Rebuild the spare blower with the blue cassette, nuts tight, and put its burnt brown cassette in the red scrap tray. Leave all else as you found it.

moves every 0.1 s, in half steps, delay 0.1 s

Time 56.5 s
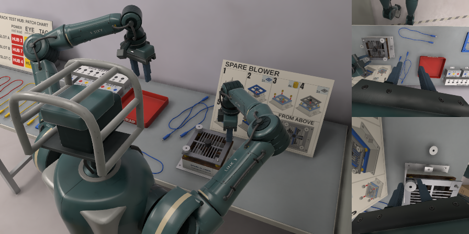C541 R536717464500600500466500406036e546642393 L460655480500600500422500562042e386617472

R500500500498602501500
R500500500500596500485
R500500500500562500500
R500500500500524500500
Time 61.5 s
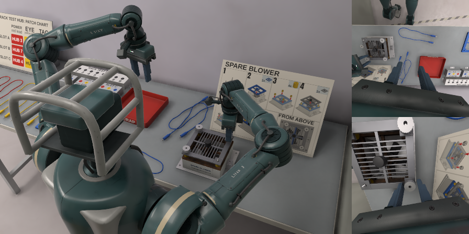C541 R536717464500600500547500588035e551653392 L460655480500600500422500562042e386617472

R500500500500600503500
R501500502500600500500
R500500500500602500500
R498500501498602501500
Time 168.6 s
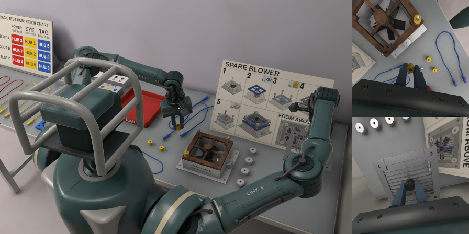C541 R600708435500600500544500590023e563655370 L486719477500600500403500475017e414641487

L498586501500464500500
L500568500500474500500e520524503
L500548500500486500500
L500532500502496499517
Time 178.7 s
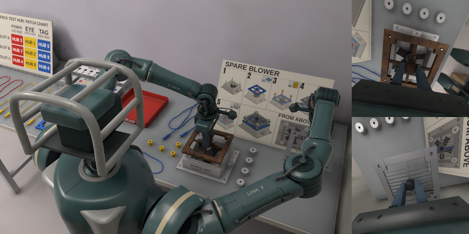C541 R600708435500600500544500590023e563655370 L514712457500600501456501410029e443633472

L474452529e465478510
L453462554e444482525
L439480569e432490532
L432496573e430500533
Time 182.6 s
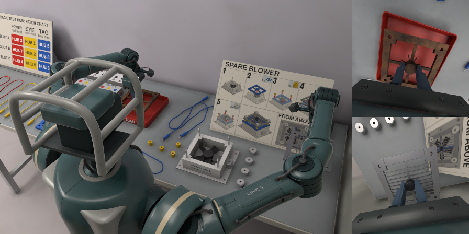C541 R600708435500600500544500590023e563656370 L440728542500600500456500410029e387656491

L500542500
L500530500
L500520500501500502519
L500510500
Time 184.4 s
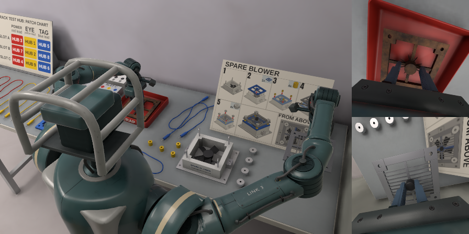C541 R600708435500600500544500590023e563656370 L440737542499600500455500410048e388659491

L468440493e459478488
L435448488e426496479
L408468485e411504473
L397488480e408508465
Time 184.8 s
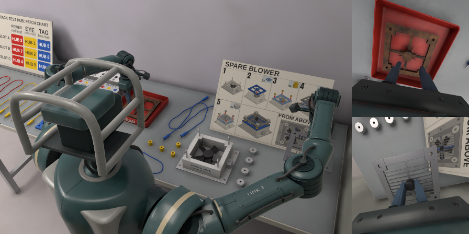C541 R600708435500600500544500590023e563656370 L430724541500600500456500410048e374656487

L394496480
L393498481
L392498479
L392498479
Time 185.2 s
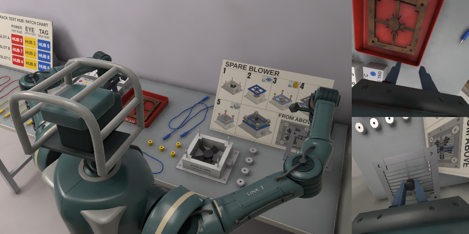C541 R600708435500600500544500590023e563656370 L406723536500600500456500410048e355661477

L393498481
L394496483
L393496481500500500500
L393498481
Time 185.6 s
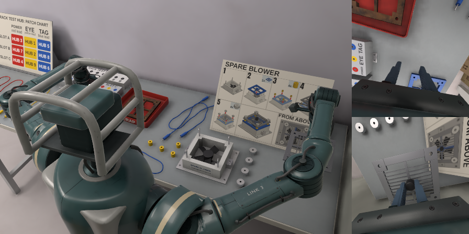C541 R600708435500600500544500590023e563656370 L382722532500600500455500410048e342669465

L391498482
L393498481e473538455
L398500482e479536461
L412506484e485526469
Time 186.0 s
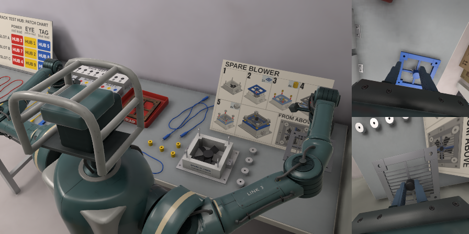C541 R600708435500600500544500590023e563655370 L358721528500600500455501410048e335677455

L447516491
L482524498
L497516500
L500506500
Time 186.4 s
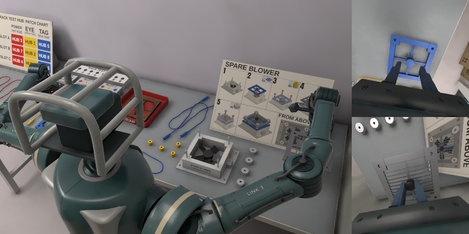C541 R600708435500600500544500590023e563655370 L348725526500600500455500410048e334679452

hold
hold
L495518504
L492536506499500498500
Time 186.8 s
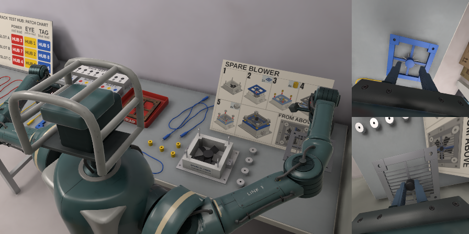C541 R600708435500600500544500590023e563655370 L348727526500600500456500410048e334679452

L492542506
L495536504
L497532500
L497526500
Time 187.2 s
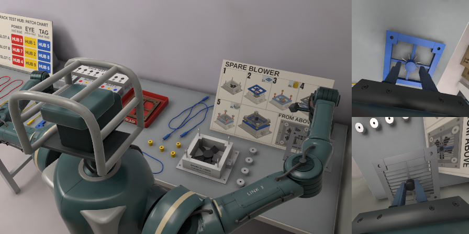C541 R600708435500600500544500590023e563655370 L347735527500600500456500410048e334679453

L498514501
hold
hold
L500500500500500500473
hold
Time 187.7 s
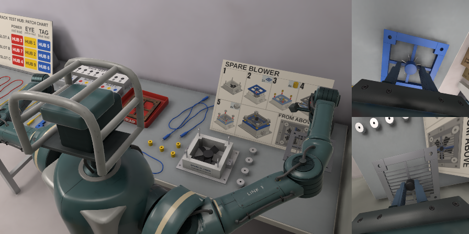C541 R600708435500600500544500590023e563655370 L346737527500600500455500410048e334678453

hold
hold
hold
hold
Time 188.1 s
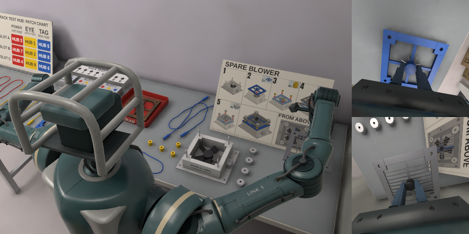C541 R600708435500600500544500590023e563655370 L346737527500600500455500410029e334678453

hold
L500500500500500500490
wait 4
L502474499e499506496
L505448496e499508496
L526432489
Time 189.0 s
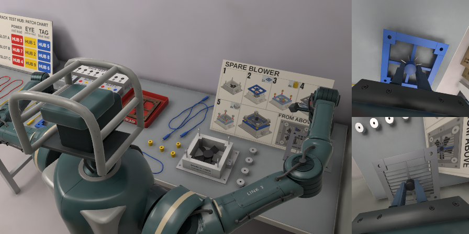C541 R600708435500600500544500590023e563656370 L347731527500600500456500410028e334679452

L554430479
L574450469
L589474463e500502500
L597486460e502504503
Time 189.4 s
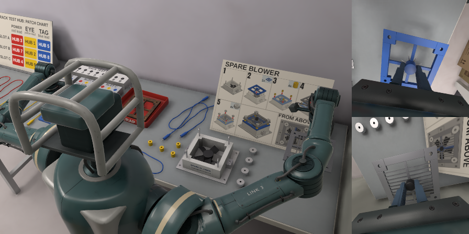C541 R600708435500600500544500590023e563656370 L362721521500600500456500410028e334679452

L598486459e505496511
L598486459e507490517
L597488460e511486522
L597488460e517480530
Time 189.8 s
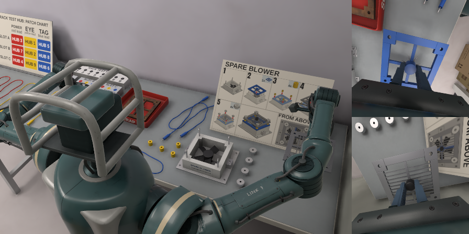C541 R600708435500600500544500590023e563656370 L381718513499600500456500410028e335678454

L597488460
L598488459
L597486460
L597486460
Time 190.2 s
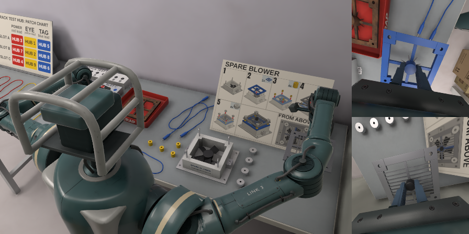C541 R600708435500600500544500590023e563656370 L405715503500600500456500410028e341670464

L598488459
L600486460
L597486460e563444550
L597488460e572446549
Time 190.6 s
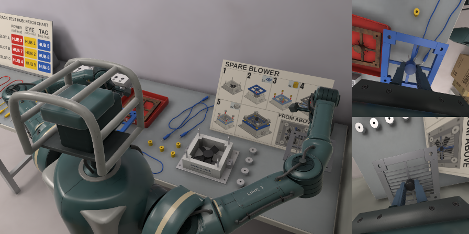C541 R600708435500600500544500590023e563656370 L427713494500600500455499410028e353659476

L597486460e579446544
L597486460
L598486462
L598488462
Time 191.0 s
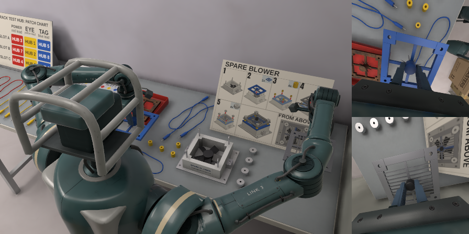C541 R600708435500600500544500590023e563656370 L445710486499600500456500410028e367651483

L598486462
L598486462e603464512
L597486460
L597486460
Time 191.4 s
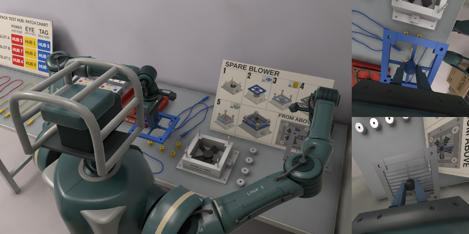C541 R600708435500600500544500590023e563655370 L469707476500600500456499410028e395641488

L595486461
L596486463
L597486460e600486478
L597486460e597486470
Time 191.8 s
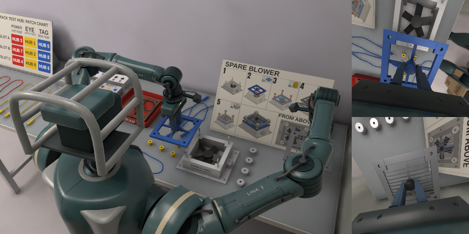C541 R600708435500600500544500590023e563655370 L488705468500600499456499410028e412639487

L595486461
L595488461
L594488462
L584494466
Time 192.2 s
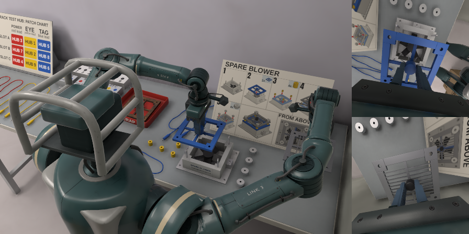C541 R600708435500600500544500590023e563656370 L512702458500600499456499410028e439638477

L569502473
L540512484
L512518496
L500512503
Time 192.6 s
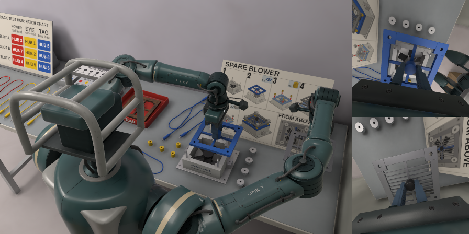C541 R600708435500600500544500590023e563656370 L522704454500600499456500410028e448641471

hold
L498500501
hold
L497500502
L485506506
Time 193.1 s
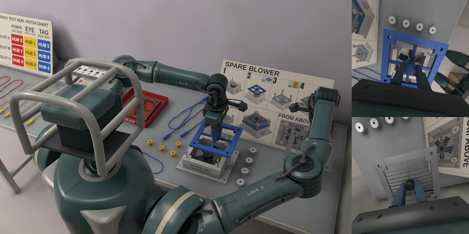C541 R600708435500600500544500590023e563656370 L522705454500600499455500410028e448641472

L473514510501500502500
L467518512
L469518512
L480518507
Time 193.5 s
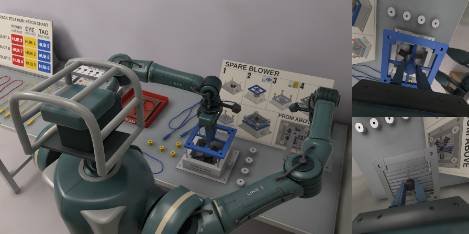C541 R600708435500600500544500590023e563656370 L515709457500600500455500410028e443642476

L492520503
L498518501
L500514500
L499512498
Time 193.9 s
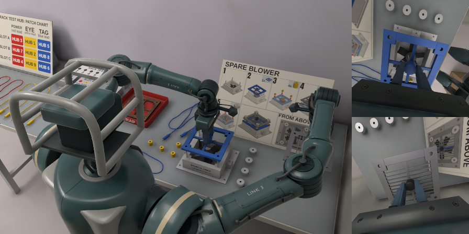C541 R600708435500600500544500590023e563656370 L514713457500600500455500410028e442643477

L499514498
L500520500
L501526502
L500530500e504508499
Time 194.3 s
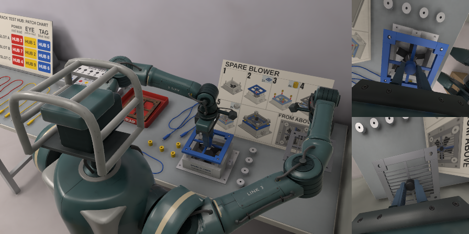C541 R600708435500600500544500590023e563656370 L514717457499600500455500410028e443646477

L500530500
L500528500
L500524500
L500514500
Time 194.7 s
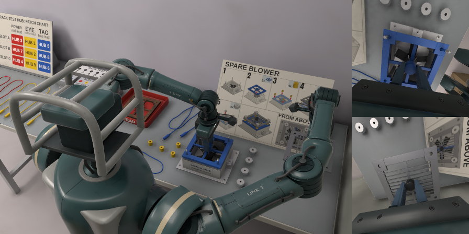C541 R600708435500600500544500590023e563656370 L514724457500600500455500410028e444648477

hold
hold
L500502500500500500519
hold
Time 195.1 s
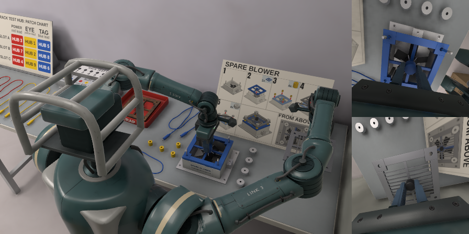C541 R600708435500600500544500590023e563656370 L514724457500600500456500410034e444648477

hold
hold
hold
hold
L499486498500500500486
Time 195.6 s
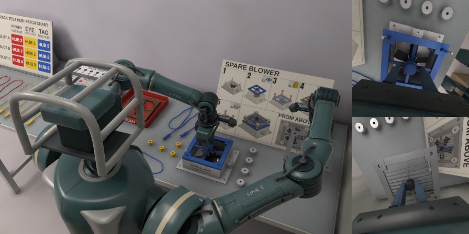C541 R600708435500600500544500590023e563656370 L514724457500600500455500410047e444648477

L499464498
L494440502
L483422507
L463424514
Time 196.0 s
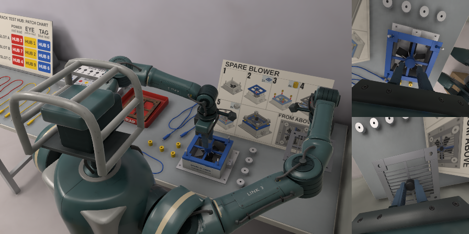C541 R600708435500600500544500590023e563656370 L513714457500600500455500410033e443645477

L436440521
L418462530500500500500
L409484534e409482528
L406500533
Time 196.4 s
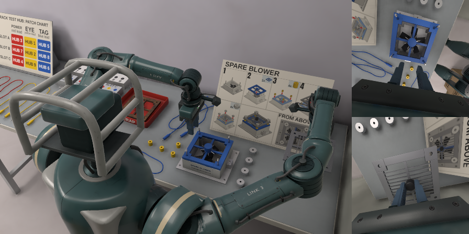C541 R600708435500600500544500590023e563656370 L496703464500600500455500410033e423637483

L406508533
L410524533
L418542530
L431562525
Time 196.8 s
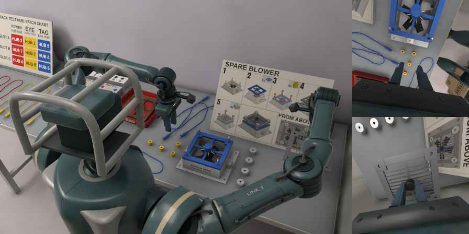C541 R600708435500600500544500590023e563656370 L476708471500600500455500410033e403640488

L447580519e457532512
L467580512
L485568506
L495552504
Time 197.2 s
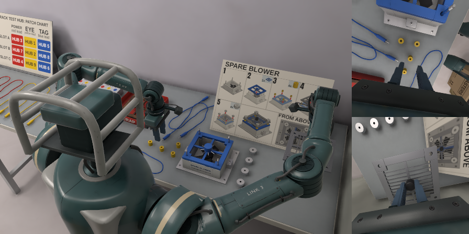C541 R600708435500600500544500590023e563656370 L468724474500600500455500410033e397647490

L500536500
L500520500
L500508500
hold
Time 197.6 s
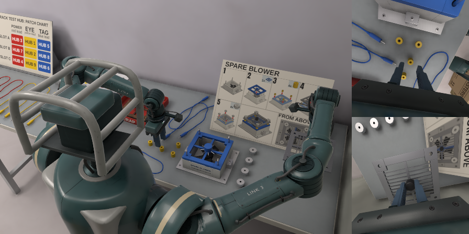C541 R600708435500600500544500590023e563656370 L468730474500600500455500410033e399650491

hold
L500516500
L500532500
L500536500
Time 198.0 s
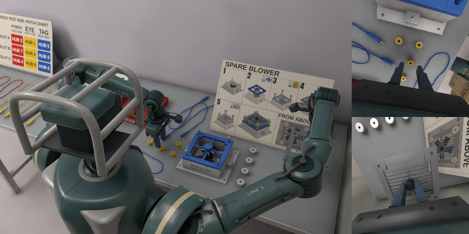C541 R600708435500600500544500590023e563656370 L468733474500600500455500410033e399651491

L502530499
L500526497
L499522498
L500512500
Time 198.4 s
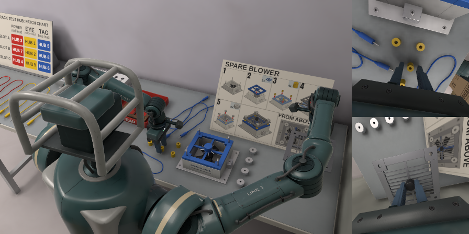C541 R600708435500600500544500590023e563656370 L468739474500600500456500410033e401654492

hold
hold
L500500500500500500478
hold
hold
